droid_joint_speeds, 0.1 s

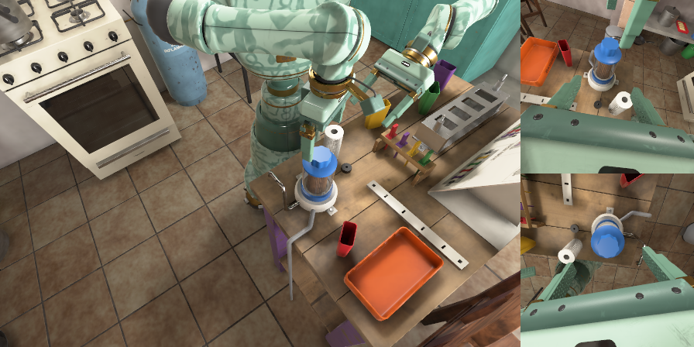R joints 91 1 -85 67 -133 113 158, 509 31 239, 1 0 -100, 77 -64 1, 110. L joints 26 59 -33 127 -121 53 -28, 433 155 215, 43 -71 -56, -86 -52 -1, 82. Torso joints 391. Base. Camera 877 -78 682, -55 -4 -83, 7 99 -10

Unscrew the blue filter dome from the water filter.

[-0.21, -0.03, -0.04, -0.12, -0.04, -0.19, -0.03, 0.36, 0.01, -0.01, 0.00, -0.01, 0.00, 0.01, 0.00, 0.25, 0.000, 0.000, 0.000, 0.00]
